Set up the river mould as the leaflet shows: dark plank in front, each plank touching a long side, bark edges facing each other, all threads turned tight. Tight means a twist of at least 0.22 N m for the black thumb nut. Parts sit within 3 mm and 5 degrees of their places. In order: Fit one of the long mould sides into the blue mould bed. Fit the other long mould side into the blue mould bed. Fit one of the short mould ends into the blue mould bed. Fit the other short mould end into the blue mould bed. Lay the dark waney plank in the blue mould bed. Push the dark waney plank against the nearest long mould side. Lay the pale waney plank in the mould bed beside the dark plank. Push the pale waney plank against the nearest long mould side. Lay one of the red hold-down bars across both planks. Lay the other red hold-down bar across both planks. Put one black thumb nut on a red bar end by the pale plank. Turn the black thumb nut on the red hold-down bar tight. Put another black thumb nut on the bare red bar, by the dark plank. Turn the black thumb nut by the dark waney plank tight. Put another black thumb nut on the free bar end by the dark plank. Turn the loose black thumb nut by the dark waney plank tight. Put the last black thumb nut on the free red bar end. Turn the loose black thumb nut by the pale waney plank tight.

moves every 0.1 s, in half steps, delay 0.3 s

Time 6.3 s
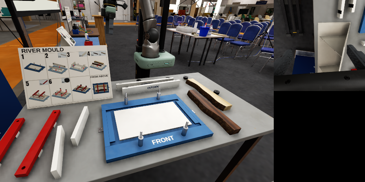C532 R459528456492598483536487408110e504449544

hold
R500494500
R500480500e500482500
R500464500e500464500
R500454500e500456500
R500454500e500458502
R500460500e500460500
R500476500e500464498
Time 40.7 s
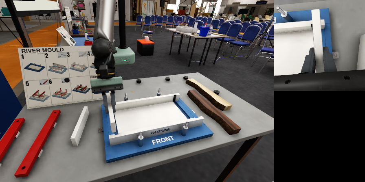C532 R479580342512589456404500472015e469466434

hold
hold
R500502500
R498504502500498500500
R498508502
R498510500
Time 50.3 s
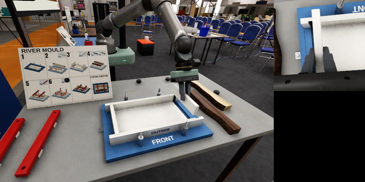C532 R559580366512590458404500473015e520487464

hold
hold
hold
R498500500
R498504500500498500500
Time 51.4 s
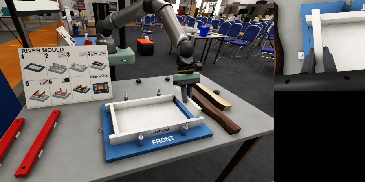C532 R560584366513590459404500471015e520488463

R498510500
R498510500
R498510500
R500510498
R500510498
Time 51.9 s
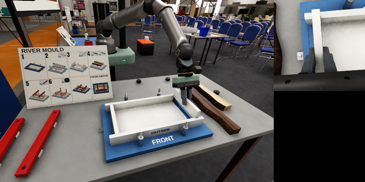C532 R560588366513590459404500471015e521490462

R500510500
R498510500
R498510500
R498510500
R500510500
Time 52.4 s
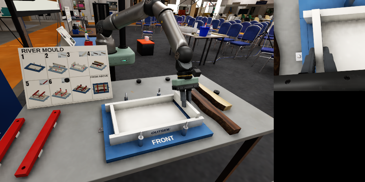C532 R560591366513590459404500471015e521491462

R500512500
R500510500
R498510500
R498510500
R500510500
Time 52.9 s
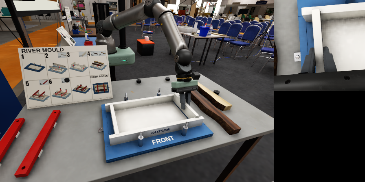C532 R560594366512590459404500471015e521493461

R500512500
R500510500
R500504500
hold
hold
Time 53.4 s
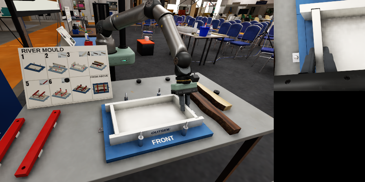C532 R560596366513590458404500472015e522494460

R500502500500498500517
R500500500
hold
R500498500
hold
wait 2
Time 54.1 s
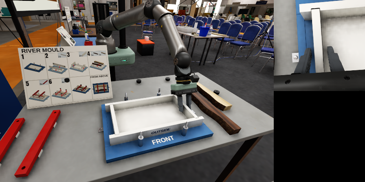C532 R560596366513590459404500471032e522494460

hold
R500482500
R500462500
R504444501
R512440502
R538452508
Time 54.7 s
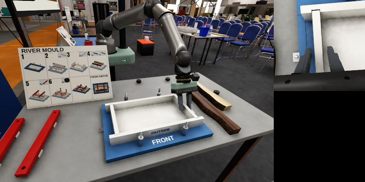C532 R560592366513590458404500471032e521492461

R563472517500502500500
R588490523498502500500
R603498525498502500540e533566519
R605502524498502500540e530576512
R596508522498502500539
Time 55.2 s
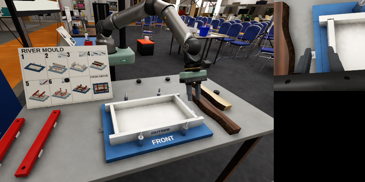C532 R573581370513590458404500472032e524493466

R567520516
R538536508
R517542504500500498500
R506540501
R502524500
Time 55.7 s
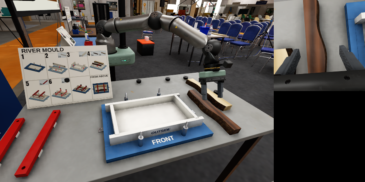C532 R594586375511589457404499473080e529512465

R500508500
hold
hold
R500522500
R500544500
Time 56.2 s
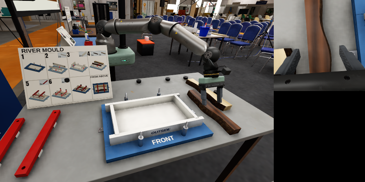C532 R595591375512589457404500473080e529515465

R500554498
R500548498
R500528500
hold
hold
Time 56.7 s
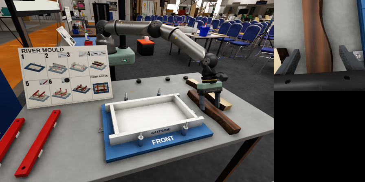C532 R595602375512589457404500473080e529522463

R500502500500500500460
R500502500500500500460
R498500500500500500460
R498500500500500500490
R500500500500500500490
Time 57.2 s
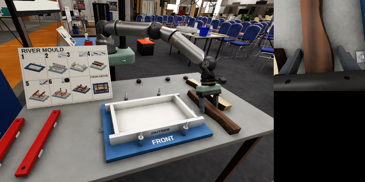C532 R595603375512589457404500473055e529522463

R500500500500500500490
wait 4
R500478500
R500454500
R498422498500502500500
R487404496500508500500
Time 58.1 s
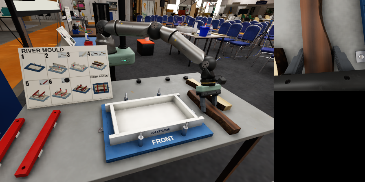C532 R595602375512589457404500473055e529521463

R468402487500520500500
R444418480500532500500e496452515
R431444474500540500500e498472514
R423466471500544500500
R418482468500546500500
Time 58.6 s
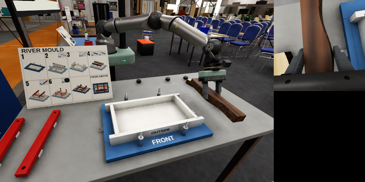C532 R588579372506589456401500487055e528507467

R416492468500548500500
R417498472500548502500
R419500472500546502500
R419498472500546500500
R417498472500548500500
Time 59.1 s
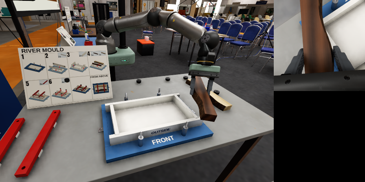C532 R566574364486589458405500531055e527505465

R419498472500548500500
R419500472500546500500
R419500474500546500500
R421502474500546500500e480522459
R425506475500544500500
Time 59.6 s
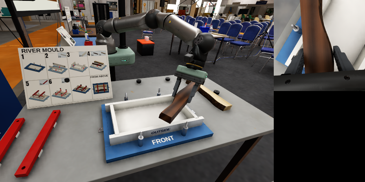C532 R543574356469590468429500570055e523507456

R428514477500542502500
R436526477500538500500
R445540482500532500500
R466544489500520500500
R485540496500508500500
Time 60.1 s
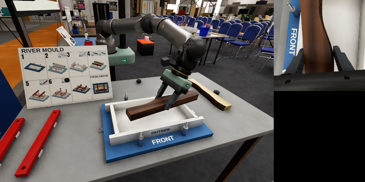C532 R523578350458589484463500593055e516514443

R498524500
hold
R502498500
hold
hold
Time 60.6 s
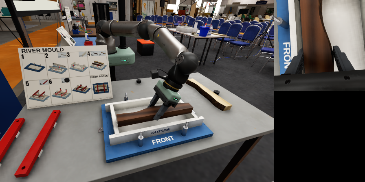C532 R518586348457589488472500596055e514519440

hold
R500502500
R500506500
R500508500
R500508500
R500510500
R500510500
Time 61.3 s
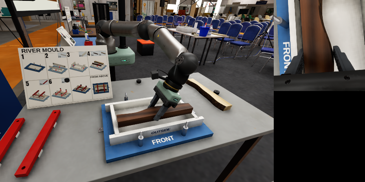C532 R518587348457589488472500596055e514519440

R500510500
R500508500
R500508500
R500510500
R500510500
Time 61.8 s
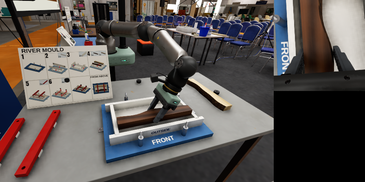C532 R518590348457589488472500596055e513521439

R500508500
R500508500
R500510500
R500510500
R500508502
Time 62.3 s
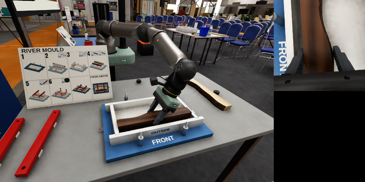C532 R518593348457589488472500596055e513523439

R500508500
R502510500
R500510500
R500508500
R500506500
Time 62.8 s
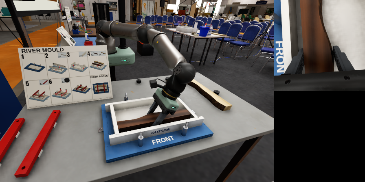C532 R518596348457589488472500596055e513525438

hold
hold
R500502500498502500510
R500500500498502500507
hold
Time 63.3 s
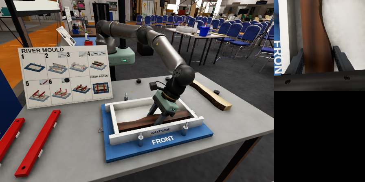C532 R518598348457589488472499596055e513525438

hold
hold
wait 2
R500482500
R500464502
R499456504
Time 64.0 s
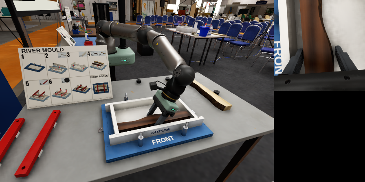C532 R518598348457589487473500596062e513525438

R496460511
R491474532e533470542
R486492555500500500460
R486500557500500500460
R487502545500500500467
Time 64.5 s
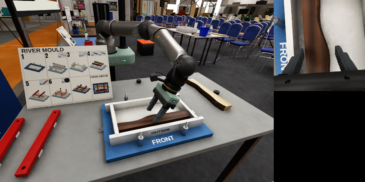C532 R517588351457589487473500596062e517517444

R491502524
R497500509
hold
R500500500502500500486
hold
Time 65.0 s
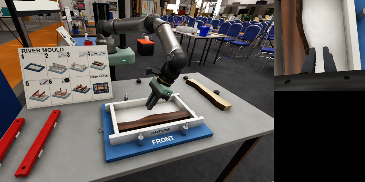C532 R514589361457589487473501596014e523512454

R500504500
R500518500
R502534498
R503538491
R504530483
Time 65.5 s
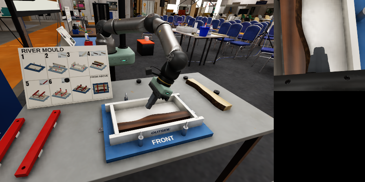C532 R514590361457590488473500596000e523513454

R507516477
R508504474
R506500475
R507500477
R507500477
